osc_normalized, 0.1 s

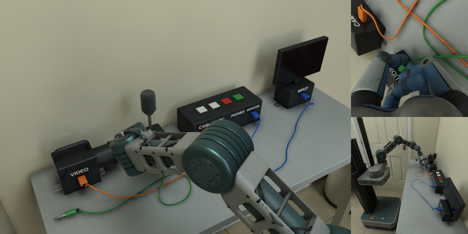R 624 240 51, 48 -42 -77, 17 90 -39, 0, tips 0 -16 158, -15 0 129, 0 3 152, 22 0 97. Base. Camera -99 525 785, 72 -34 -60, -44 -90 -2

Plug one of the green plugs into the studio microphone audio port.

[0.009, 0.001, 0.001, 0.000, 0.000, 0.000, 1.00, 0.000, 0.000, 0.000, 0.000, 0.000, 0.000, 0.000, 0.000, 0.000, 0.000, 0.000, 0.000, 0.000, 0.000, 0.000]
